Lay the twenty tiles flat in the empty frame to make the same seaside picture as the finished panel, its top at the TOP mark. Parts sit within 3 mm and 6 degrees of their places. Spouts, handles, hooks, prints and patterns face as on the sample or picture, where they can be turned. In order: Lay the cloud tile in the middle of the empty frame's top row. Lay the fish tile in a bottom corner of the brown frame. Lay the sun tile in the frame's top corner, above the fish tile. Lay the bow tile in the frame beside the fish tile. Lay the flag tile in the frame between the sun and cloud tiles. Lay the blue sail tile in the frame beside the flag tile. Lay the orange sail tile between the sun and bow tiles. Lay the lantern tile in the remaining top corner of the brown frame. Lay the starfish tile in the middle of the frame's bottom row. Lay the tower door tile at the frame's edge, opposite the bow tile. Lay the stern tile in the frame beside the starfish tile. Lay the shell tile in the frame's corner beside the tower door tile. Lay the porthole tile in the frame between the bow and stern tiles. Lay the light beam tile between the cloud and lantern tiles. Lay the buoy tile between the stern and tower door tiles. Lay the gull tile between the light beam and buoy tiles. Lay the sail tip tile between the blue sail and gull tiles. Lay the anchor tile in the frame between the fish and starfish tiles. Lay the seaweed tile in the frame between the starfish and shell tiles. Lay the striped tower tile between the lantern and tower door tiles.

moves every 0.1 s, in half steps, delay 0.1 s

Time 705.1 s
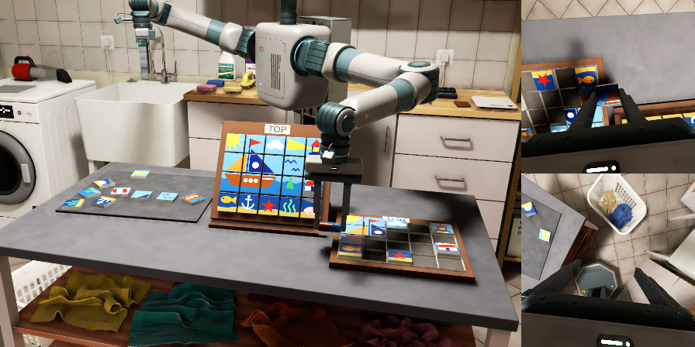C520 R393579733500600500483500599128e394525817 L548636526500600500401500514051e606557585

L645504484500506500500e562534544
L642506485
L628508486498506499500
L611508488
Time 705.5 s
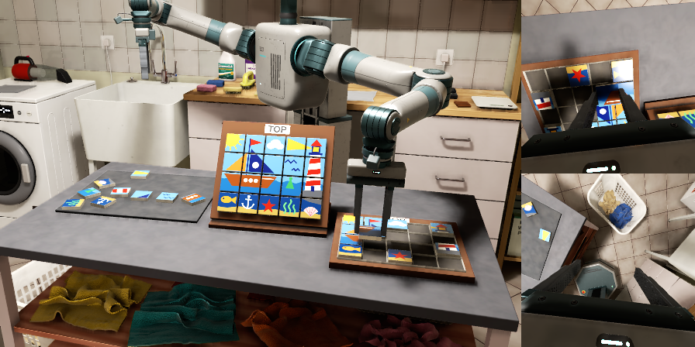C520 R393579732500600500483500598128e394525817 L571637523499600500401499517051e617563593

L586510491498504499500
L561508494
L534506499
hold
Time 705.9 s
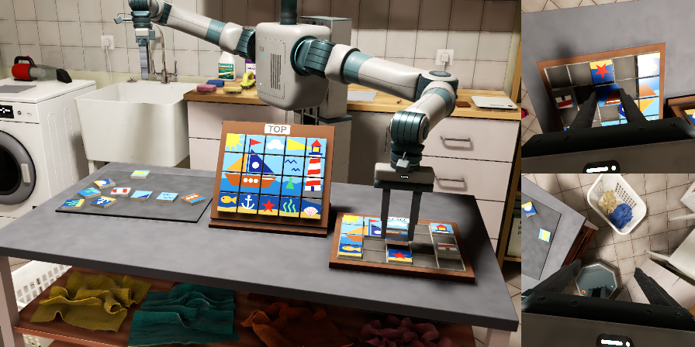C520 R393579733500600500483500599128e394525817 L585639521499600500402499519051e623565597

hold
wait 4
L499496504
hold
hold
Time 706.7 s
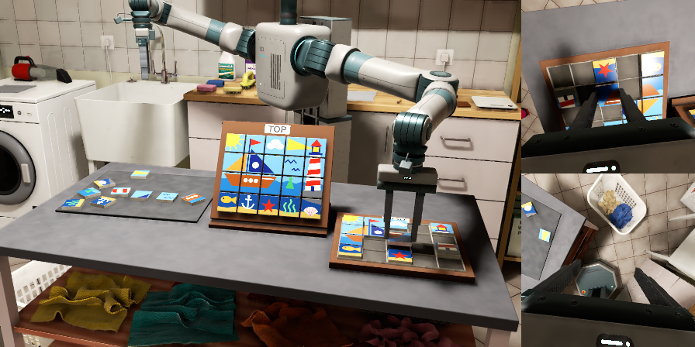C520 R392579732500600500483500599128e394525816 L586640521499600500402500519051e623566598

hold
L500504503500502500500
L502510504
L502516504
L500516503
